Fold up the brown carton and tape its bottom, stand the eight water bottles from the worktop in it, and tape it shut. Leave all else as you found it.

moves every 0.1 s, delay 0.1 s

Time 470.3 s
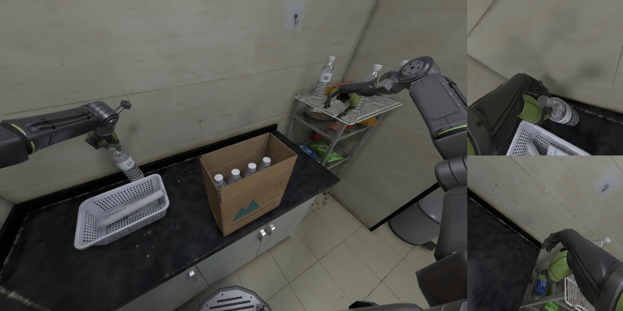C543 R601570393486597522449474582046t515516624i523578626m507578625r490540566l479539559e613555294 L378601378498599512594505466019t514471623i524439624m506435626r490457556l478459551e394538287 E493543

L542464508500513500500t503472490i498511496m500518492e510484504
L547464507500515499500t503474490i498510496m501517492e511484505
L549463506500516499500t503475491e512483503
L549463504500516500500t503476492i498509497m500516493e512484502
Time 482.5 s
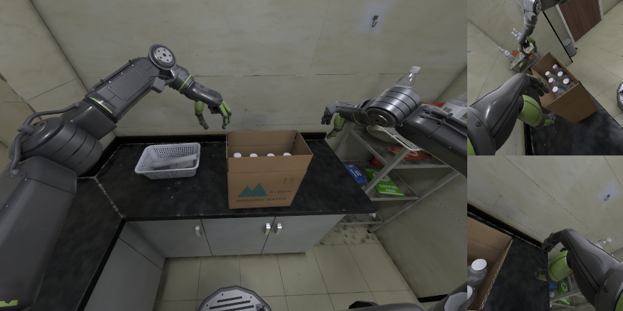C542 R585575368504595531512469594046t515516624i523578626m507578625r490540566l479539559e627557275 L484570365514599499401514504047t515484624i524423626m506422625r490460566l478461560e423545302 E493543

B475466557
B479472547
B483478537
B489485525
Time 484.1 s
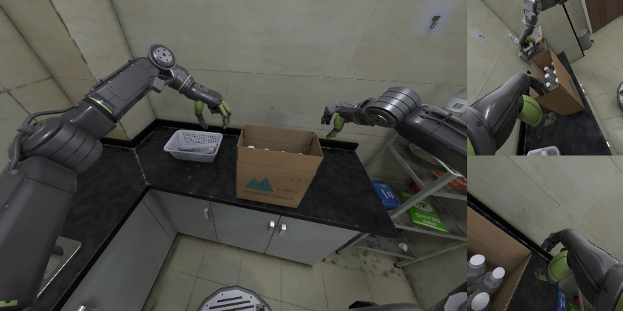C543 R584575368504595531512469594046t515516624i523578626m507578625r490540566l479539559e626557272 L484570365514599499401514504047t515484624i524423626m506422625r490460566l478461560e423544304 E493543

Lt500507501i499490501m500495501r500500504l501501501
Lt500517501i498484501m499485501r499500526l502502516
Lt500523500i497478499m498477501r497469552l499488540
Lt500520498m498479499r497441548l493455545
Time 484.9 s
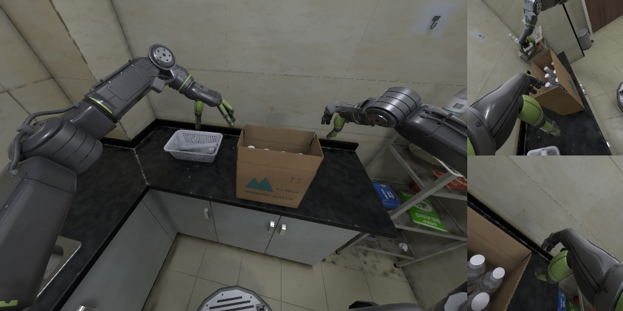C543 R584575367504595531512469594046t515516624i523578626m507578625r490540566l479539559e626556272 L484570365514599499401514504096t515512623i521395625m504394626r488399623l471400604e423544304 E493543

Rt500498500i500502500m500501500 Ll501498499
Rt500492501i500509501m499505501r500500504l500499502 Ll500499500
Rt500482501i499519501m499515501r499503528l501496514
Rt500477499i498520499m498523500r497530551l498512540 Ll500499499
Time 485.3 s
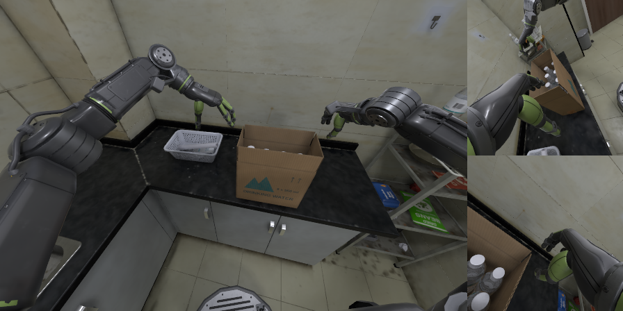C543 R584575367504595531512469594057t515511625i524585627m506581626r490539570l479538561e626556272 L484570365514599499401514504096t515512623i521396625m504394626r487393622l472397603e423544304 E493543

Rt500481498i498516497m498522499r497559547l493546545
Rt500489498i499509498r499556524l492566523
Ri499505499l493549501
Rr500516498l499523493
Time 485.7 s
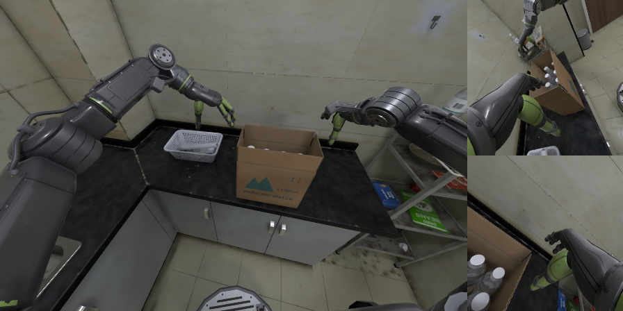C543 R584575368504595531512469594096t515488623i522605624m504606625r487596624l472591608e626556272 L484570365514599499401514504096t515512623i521396625m504394626r487393622l473399604e423544304 E493543

Rl501507497
Rr500505499l501503498 E490499
E468496
E445493
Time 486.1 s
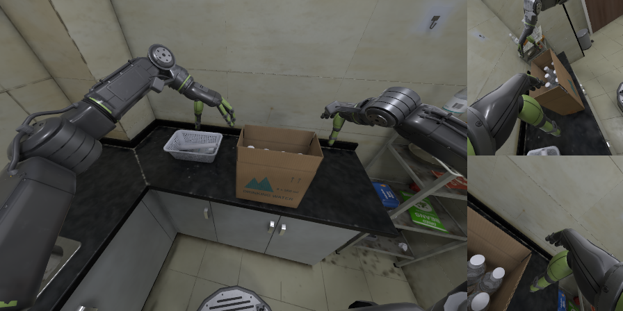C542 R582575369503595531510469595096t515488623i521605624m504606625r487607622l472603603e625557275 L481570364514599499401514502096t515512623i521396625m504394626r487393622l473399604e421544303 E492543

E436491
E449493
hold
hold
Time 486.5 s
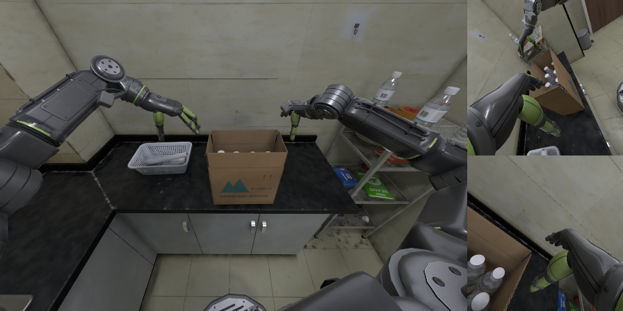C541 R547575384496595531488469594096t515488623i521605624m504606625r488607622l473601604e611557303 L450571356514599503403514478096t515512623i521396625m504394626r487393622l473399604e406545282 E478541

hold
hold
hold
hold
L500504498
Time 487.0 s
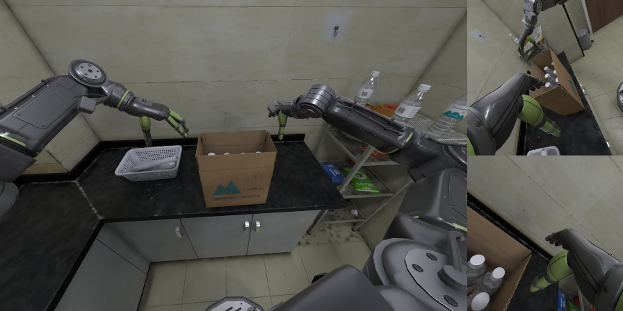C540 R543576385495595530485469594096t515488623i521605624m504606625r488607622l473601604e610557305 L447571355514599503404514476096t515512623i521396625m504394626r487393622l473399604e405545279 E477541

L500511498
L499519498
L498524498
L498521498
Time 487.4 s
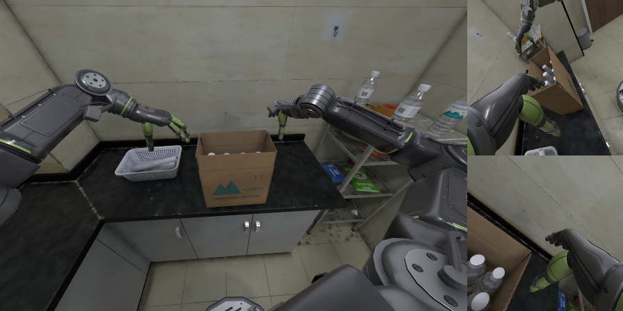C540 R543576385495595530485469594096t515488623i521605624m504606625r488607622l473601604e610557306 L447579355513599503404514476096t515512623i521396625m504394626r487393622l473399604e404550279 E477541

L498514498
L499506498501500500500
hold
hold
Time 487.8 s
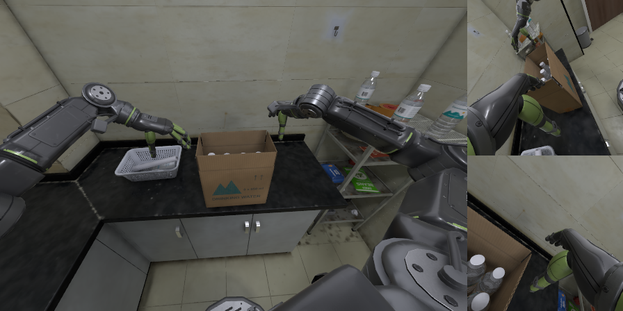C540 R543576385495595530485469594096t515488623i521605624m504606625r488607622l473601604e610557305 L447583355513599504404514476096t515512623i521396625m504394626r487393622l473399604e403552278 E477541

R499503499 L500504498
R499509500500499500500 L501510497
R498516500 L503517497500499500500
R496520500 L504520497
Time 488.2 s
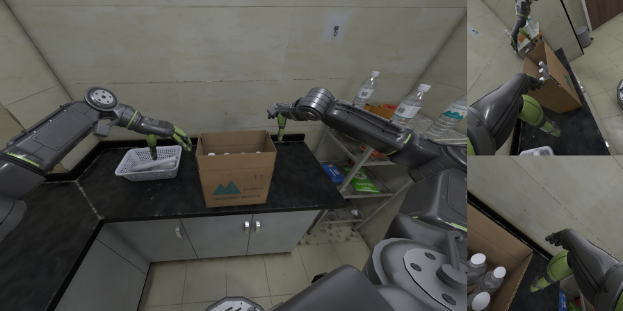C540 R542580386495595530484469594096t515488623i521605624m504606625r488607622l473601604e610558305 L447587354513599504404514475096t515512623i521396625m504394626r487393622l473399604e402555278 E477541

R493519499500499500500 L506520498500499500500e500507500
R491515498 L508516499e502505501
R487510497 L511509501
R483505497 L516504501
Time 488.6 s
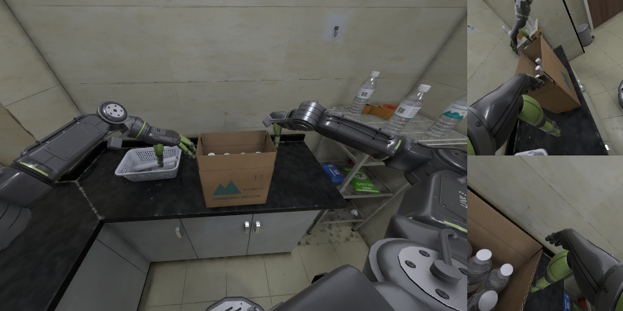C540 R539587386494595530483469594096t515488623i521605624m504606625r488607622l473601604e609560306 L451595355513599504404514474096t515512623i521396625m504394626r487393622l473399604e402558278 E477541

R480503497 L519501502
R478503496t502500500 L521502502
R478507496 L521505502i500494498
R479511497t509500501 L521508501i500492497
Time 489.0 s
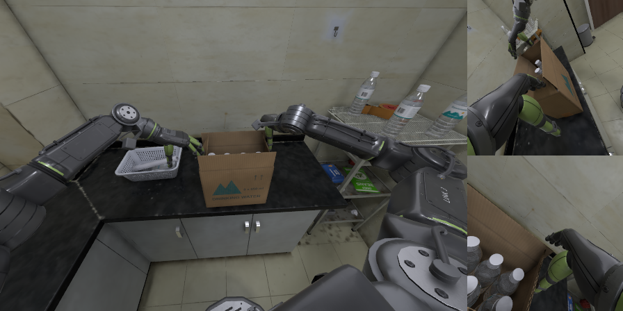C540 R531589385495595530483469594096t508488622i521605624m504606625r488607622l473601604e604563312 L459596356513599504404514474096t515512623i521400626m504396626r487393622l473399604e406559281 E477541

R481514497t511500501 L519512500i500490497m499497499
R483517496t513500501 L516516499i500492497
R486517496501499501500t514500501 L512517498m500494499
R489516495502497501500t512501501 L508516498i500501500m500493499
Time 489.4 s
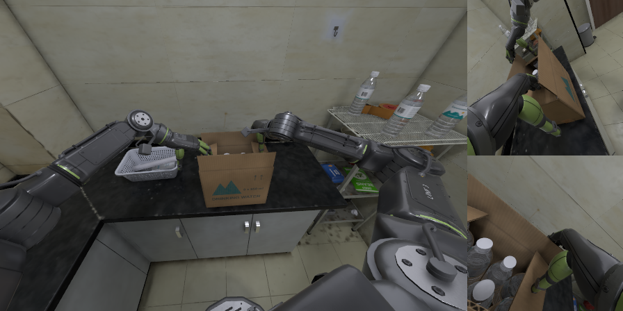C540 R524595385494595530482469593096t515487623i521606624m504606625r488607622l473601604e600566314 L465602356514599504404514474096t515512623i521391623m503396625r487393622l473399604e409563282 E477541

R491512493504492501500t509501501 L505513498i500503501
R492509491505486502500t505502501i501498501 L503509498i500503501
R493505489506482502500 Lm501498500
R491502487506479502500t501501500i502497501 Lm501500501
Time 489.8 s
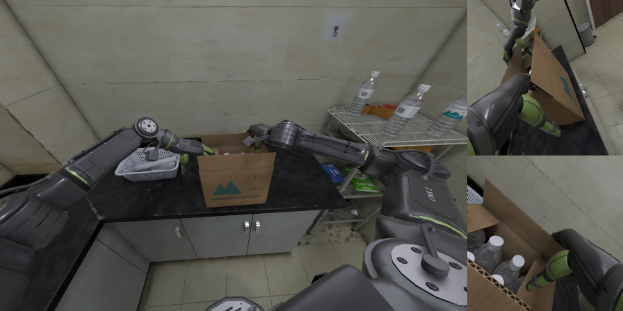C540 R521597383486593535467462586096t521489624i520608623m504606625r488607622l473601604e604566310 L467605356514599504404514474096t515512623i521394624m504391624r487393622l473399604e409565282 E477541

R490502488504478501500t499500500i502496502 L499500497
R491502489502477501500t498499500i502495502 Lm500502501
R491503489500476500500t497498499
R492503490500476499500t497497499i503494502 Lm501504501
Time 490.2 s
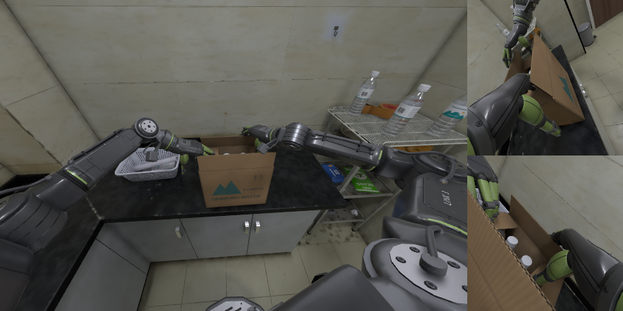C540 R517597379473591531442459570096t519491624i520608623m504606625r488607622l472601604e608563307 L467606356514599504404514474096t515512623i521394624m504390625r487393622l473399604e409565281 E477541

R492503491499477497500t497496498i503494502
R492504492498478495500t496496499 L499500498m501505501
R492505491497479494500t495496499i504499501 Lm501506501
R492506490496481493500t496497499 Lm501506501
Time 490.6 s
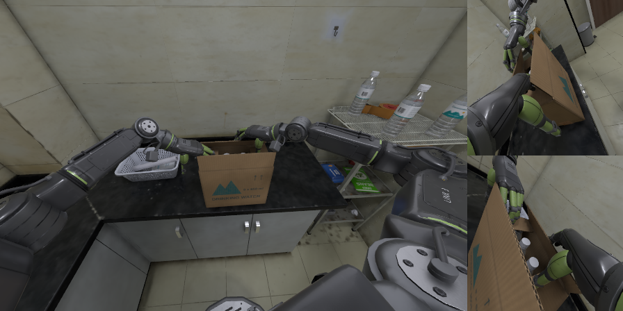C540 R514598377470594519421465551096t517488623i518604624m504606625r488607622l472601604e605562309 L467606356514599504404514474096t515512623i521394624m504391625r487393622l473399604e409565281 E477541

R492506490496485493500t496498499i505498501e488501512 Lm501506501
R493506491497488494500i506495502e490499510 Lm500506501
Re494500506 Lm500506501
Ri507493503 Lm500506501e503496503
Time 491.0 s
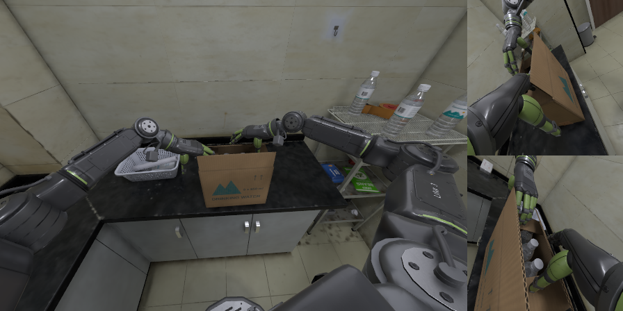C540 R512598376474596511413472540096t515486622i518608623m504606625r488607622l472602604e602562313 L467605356514599504404514475096t515512623i521394624m504392625r487393622l473399604e409565281 E477541

R498504494500497498500t498500500 Lm500506501
Ri508493503
R498504495t498500500i508493503 Lm500505501
Rt498501500 L497497498
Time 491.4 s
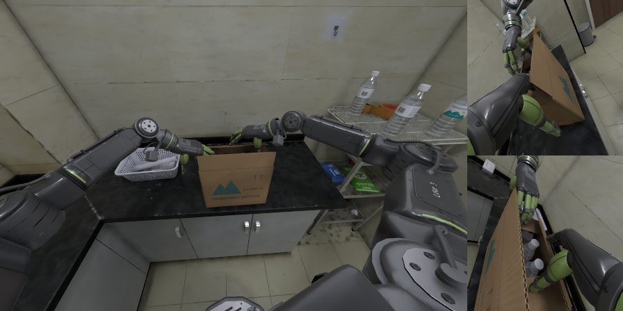C540 R512599376474596512413472540096t515486622i520606624m504606625r488607622l472602604e602562313 L467605356514599504404514475096t515512623i521394624m504394625r487393622l473398604e409564281 E477541

Ri507493502 L496491498
R498505494499497497500 L494481496m500504501
R497506494498495495500t499503501 L492471494m500503501
R497507493497492491500 L491463491m500497500
